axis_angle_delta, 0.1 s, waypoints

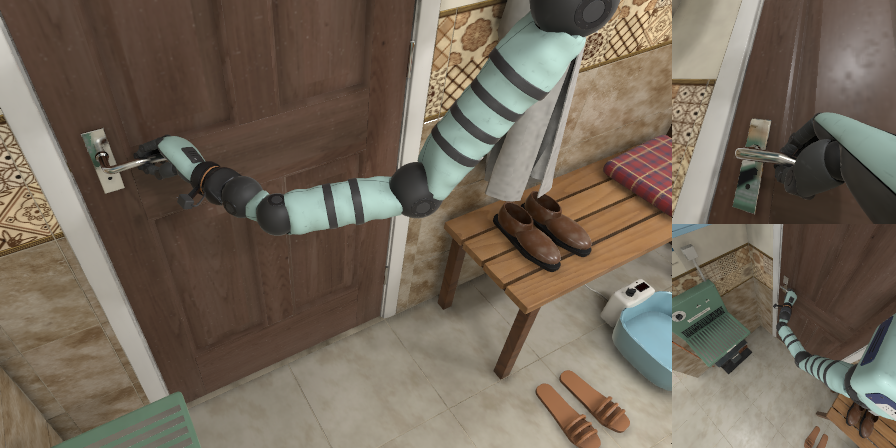R 439 554 1005, 62 59 -51, 67 -7 74, 0, tips 16 49 121, 21 58 125, 5 48 124, -11 49 122, -29 50 109. Base. Camera -457 656 1664, 60 -37 -71, -52 -86 1

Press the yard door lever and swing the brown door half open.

position: -0.2 0.4 -2.3; rotation: 1.00 -0.02 0.00 4.0; gripper: 0.0; thumb: 0.3 2.4 -1.5; index: -0.1 -1.7 -0.7; middle: 0.0 -0.7 -0.5; ring: 0.0 0.0 0.0; little: 0.0 -0.1 0.0
base: -0.1 0.0 0.0
